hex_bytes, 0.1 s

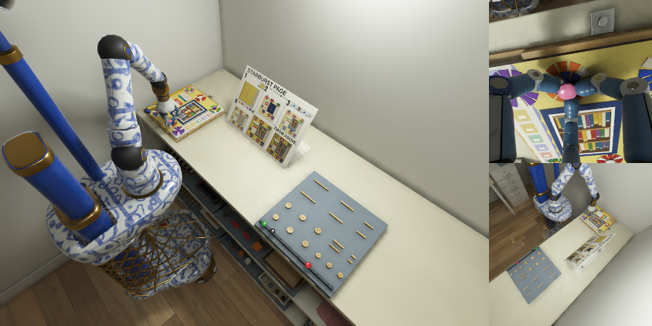R -377 957 1012, 0 100 0, -6 0 100, 17, tips 0 -21 132, 12 8 132, -12 8 132. Base. Camera 983, 0 79 62, 100 0 0

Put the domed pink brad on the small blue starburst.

8027FB806800800800FAE800800800800800800800800800800800800
